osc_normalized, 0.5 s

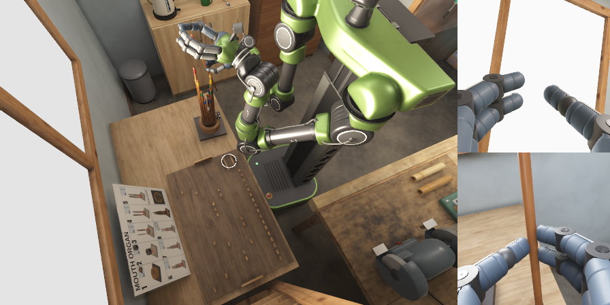R 406 -433 1025, 96 -13 -25, -13 -99 0, 4, tips 0 -11 145, 12 9 146, -12 9 147. L 520 -34 1527, 88 -19 44, -24 -97 5, 18, tips 0 18 146, 12 -17 146, -12 -17 147. Base. Camera 559 502 1911, -12 -43 -90, -96 28 0

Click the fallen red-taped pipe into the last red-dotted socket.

[0.166, 0.191, 0.405, -0.067, -0.349, 0.245, 1.00, 0.000, 0.000, 0.000, 0.000, 0.000, 0.000, 0.000, 0.000, 0.000, -0.247, -0.579, -0.374, 0.121, 0.090, -0.351, 0.71, 0.000, 0.000, 0.000, 0.000, 0.000, 0.000, 0.000, 0.000, 0.000, 0.000, 0.000, 0.000]
